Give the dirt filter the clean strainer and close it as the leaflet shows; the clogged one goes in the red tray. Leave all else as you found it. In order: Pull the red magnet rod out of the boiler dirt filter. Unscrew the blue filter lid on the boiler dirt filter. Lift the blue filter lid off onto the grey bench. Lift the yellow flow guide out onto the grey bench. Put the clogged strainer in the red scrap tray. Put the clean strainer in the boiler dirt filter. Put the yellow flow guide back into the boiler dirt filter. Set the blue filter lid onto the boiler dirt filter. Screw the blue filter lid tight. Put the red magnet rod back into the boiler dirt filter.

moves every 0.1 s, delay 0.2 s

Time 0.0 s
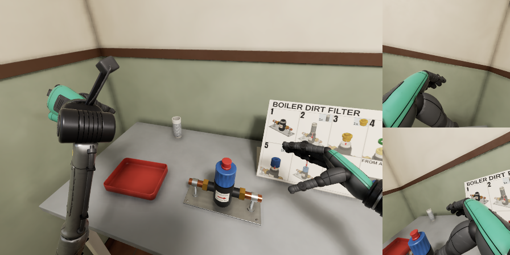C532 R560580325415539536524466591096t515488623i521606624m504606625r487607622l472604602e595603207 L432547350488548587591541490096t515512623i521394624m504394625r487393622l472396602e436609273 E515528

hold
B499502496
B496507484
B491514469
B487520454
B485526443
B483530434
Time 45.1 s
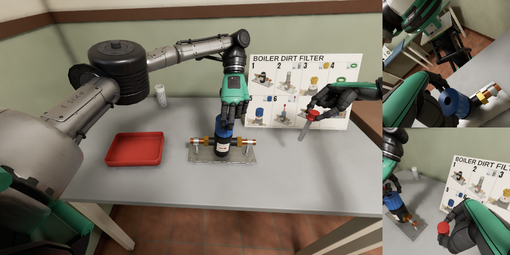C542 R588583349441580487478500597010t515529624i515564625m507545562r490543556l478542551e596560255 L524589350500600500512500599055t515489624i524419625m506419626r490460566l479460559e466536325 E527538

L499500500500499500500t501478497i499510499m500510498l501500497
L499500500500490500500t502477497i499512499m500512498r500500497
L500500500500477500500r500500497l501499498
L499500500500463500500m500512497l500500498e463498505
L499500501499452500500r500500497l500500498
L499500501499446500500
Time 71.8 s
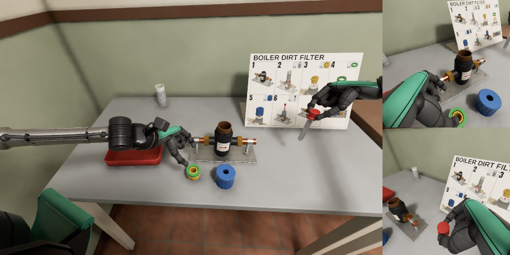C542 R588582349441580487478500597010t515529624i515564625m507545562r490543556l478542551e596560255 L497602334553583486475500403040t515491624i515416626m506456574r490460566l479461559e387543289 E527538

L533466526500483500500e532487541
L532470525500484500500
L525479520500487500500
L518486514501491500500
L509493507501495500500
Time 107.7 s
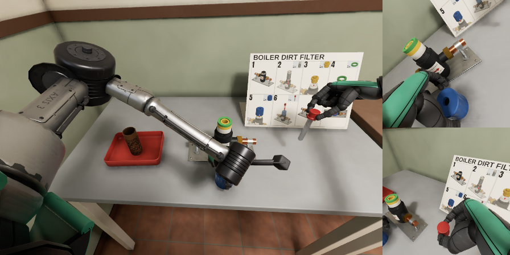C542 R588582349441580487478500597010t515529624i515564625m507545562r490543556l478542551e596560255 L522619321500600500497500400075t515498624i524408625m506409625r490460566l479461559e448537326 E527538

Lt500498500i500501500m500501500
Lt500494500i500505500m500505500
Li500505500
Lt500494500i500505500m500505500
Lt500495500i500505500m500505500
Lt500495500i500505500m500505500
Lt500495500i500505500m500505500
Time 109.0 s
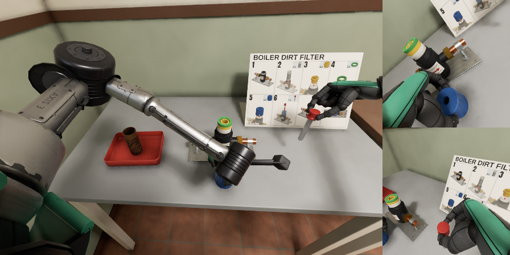C542 R588582349441580487478500597010t515529624i515564625m507545562r490543556l478542551e596560255 L522619321500600500497500400054t515488624i524418625m506419625r490460565l479461559e448537326 E527538

L500492500t502477496i499512499m500512498r500500497l501499498
L500482499l500500498
L500471500500498500500r500500497l500500498
L500464501500495500500r500500497l500500498
L500466503500490500500
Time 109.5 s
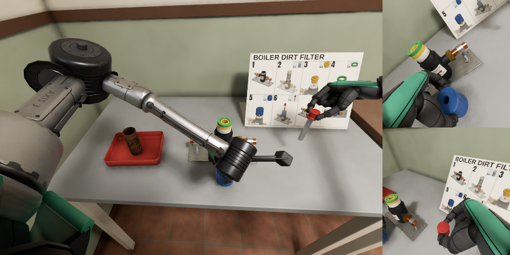C542 R588582349441580486478500597010t515529624i515564625m507545562r490543556l478542551e596560255 L522612321500600500498500400052t515487624i524419625m506419625r491460560l479460554e446535326 E527538

L500476504500485500500r499499498l500499498e509491499
L500482505500482500500e513492499
L500484505500481500500
L500483505500481500500r500499499l500499499e512492499
L500484505499481501500e513487498
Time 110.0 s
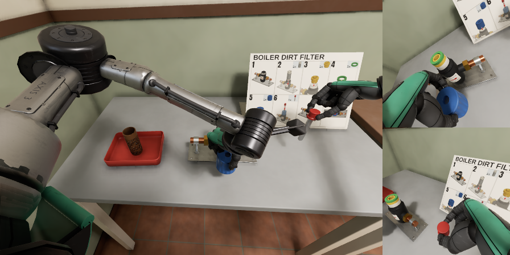C542 R588582349441580487478500597010t515529624i515564625m507545562r490543556l478542551e596560255 L522599323501600500525500403052t515487624i524419625m506419625r490459557l479459552e449530326 E527538

L500483506500481501500e515480496
Re500500499 L500483506500482500500r500499499e513479495
L500483505500482500500e512480494
L500483505500481500500e511481494
L500483506500481500500e511481493
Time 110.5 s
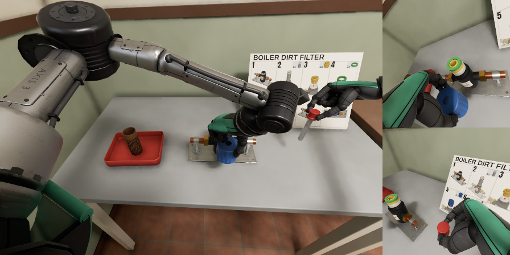C542 R588582349441580487478500597010t515529624i515564625m507545562r490543556l478542551e596560255 L522591326500600500556500417052t515487624i524419625m506419625r490458556l478458551e456521323 E527538

L500483506500481500500e511480492
L500485505499482500500e511483492
L501483505500482500500e508483492
L500484507500482500500e509483491
L500484508500481500500e510485491
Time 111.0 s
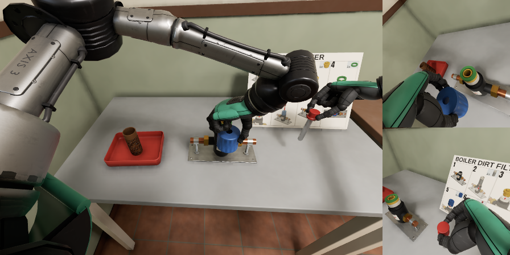C542 R588582349441580486478500597010t515529624i515564625m507545562r490543556l478542551e596560255 L522583330500600500581500442052t515487624i524419625m506419625r490458556l478458551e461511320 E527538

L500486511499481500500e509488492
L500487515500482500500e510489492
L501489519500482500500e512491492
L501491522500482500500e514495493
L501493526500482500500e514501496
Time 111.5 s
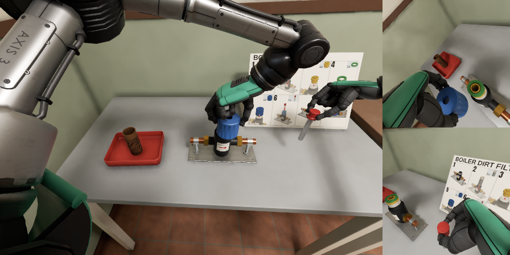C542 R588582349441580487478500597010t515529624i515564625m507545562r490543556l478542551e596560255 L522576337500600500596500473052t515487624i524419625m506419625r490458556l478458551e467505315 E527538

L501493528500482500500e514508500
L500497525500484500500e511512502
L500501519501487500500t501478497r500499500e510512502
L500505512501493500500
L500507505
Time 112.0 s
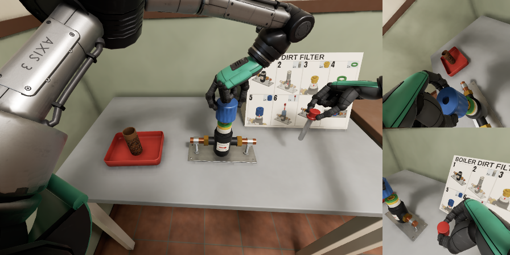C542 R588582349441580486478500597010t515529624i515564625m507545562r490543556l478542551e596560255 L523574349500600500600500503052t515487624i524419625m506419625r490458556l478458551e474508315 E527538

L499509500
L499508499
L500504500500499499500
L500501500
L500499499500500500500
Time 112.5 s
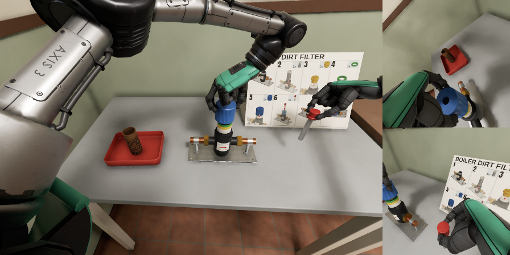C542 R588582349441580487478500597010t515529624i515564625m507545562r490543556l478542551e596560255 L523577351500600500600500505053t515487625i524419625m506420625r490457556l478458551e475511316 E527538

L500499499
hold
L500500499
L501501499
L501502499
hold
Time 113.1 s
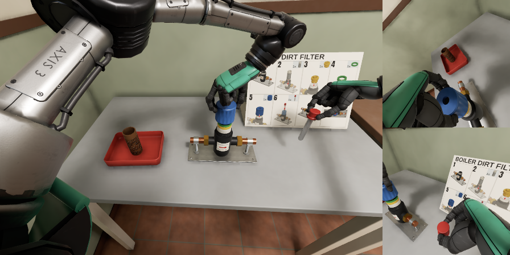C542 R588582349441580487478500597010t515529624i515564625m507545562r490543556l478542551e596560255 L523578351500600500600500505053t515487625i524419625m506420625r490457556l478458551e475511316 E527538

L500503499
L500507499
L500510499
L499512500
L499513500500500501500
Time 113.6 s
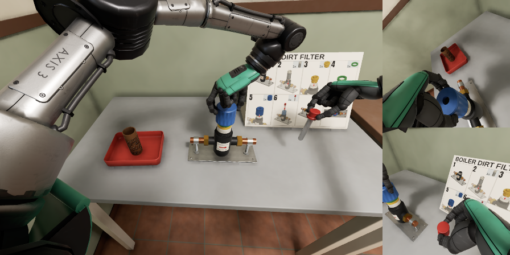C542 R588582349441580487478500597010t515529624i515564625m507545562r490543556l478542551e596560255 L523580350500600500600500505053t515487625i524419625m506420625r490457556l478458551e475512316 E527538

L500515500
L500513500
L500509500
L500506499
L500506499
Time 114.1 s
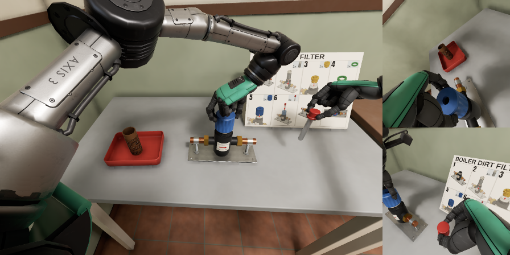C542 R588582349441580486478500597010t515529624i515564625m507545562r490543556l478542551e596560255 L523587350499600500600501505053t515487625i524419625m506420625r490457556l478458551e476516317 E527538

hold
L499501500
Lt501477496m500510498
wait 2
L499501500500508500500
L500501500500520500500
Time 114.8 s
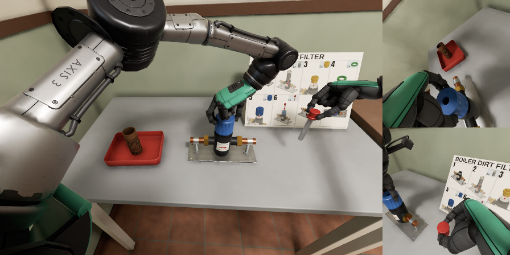C542 R588582349441580487478500597010t515529624i515564625m507545562r490543556l478542551e596560255 L523589350499600500600501505052t515487625i523419625m506420625r490457556l478458551e476517318 E527538

L499501500500535500500
L499501500500547500500e478481500
L500501500500554500500
L499501500500556500500
L499501500501555500500e456494505
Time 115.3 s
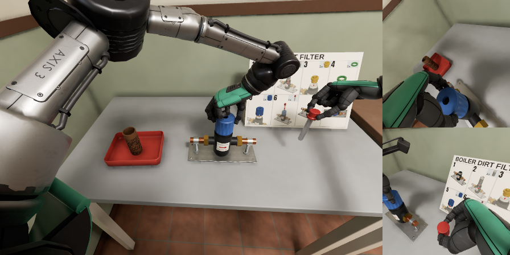C542 R588582349441580487478500597010t515529624i515564625m507545562r490543556l478542551e596560255 L523590351499600500587500451052t515487625i523419625m506420625r490457556l478458551e467510318 E527538

L499501500501555500500
L500501500500555500500e445508505
L499501500500555500500
L499501500500555500500e443522501
L499501500501555500500
